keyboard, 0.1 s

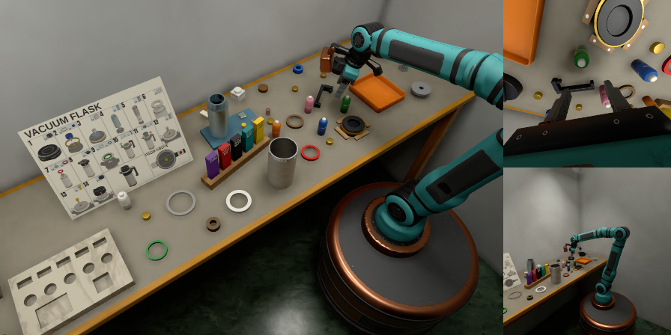R 323 907 1035, -21 98 7, -25 1 -97, 62. Camera 1017, 0 80 60, 100 -1 0

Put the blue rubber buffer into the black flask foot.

> a12 f3 w21 i1 e4 j3 x6
